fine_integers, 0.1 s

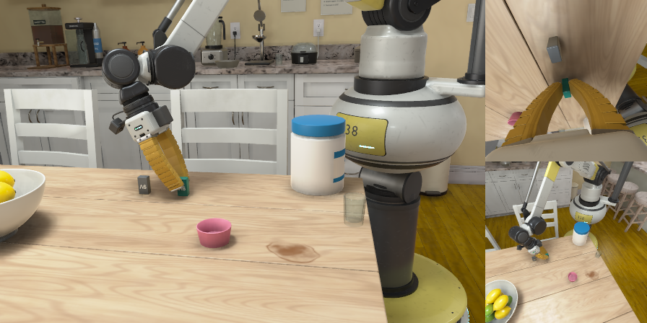R 576 -136 23, -25 32 -91, -79 -61 0, 12. Camera 1003 594 327, -61 -74 -29, -77 64 -3
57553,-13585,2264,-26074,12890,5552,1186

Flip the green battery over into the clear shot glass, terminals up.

57578,-13291,2764,-26273,12980,5104,220
